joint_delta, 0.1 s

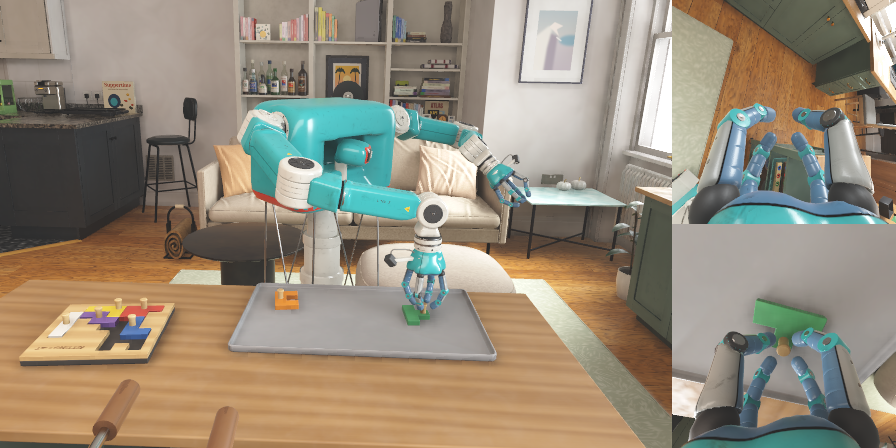R joints 71 39 -71 71 78 -81 -62, 572 -221 44, 0 0 -100, -30 95 0, 29, tips 0 -21 123, 21 0 123, 0 22 123, -21 0 123. L joints 27 78 -32 133 -151 74 84, 497 371 178, 75 16 -65, 60 27 76, 30, tips 0 22 123, 22 0 123, 0 -21 123, -21 0 123. Torso joints 412. Base. Camera 1205 -1142 533, -68 68 -27, 71 71 2

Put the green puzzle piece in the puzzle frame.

R494495498490494508496494t500502500i496500499m500496499r504500499 L500500500500500500500500i500500500m500500500r500500500 B500500500
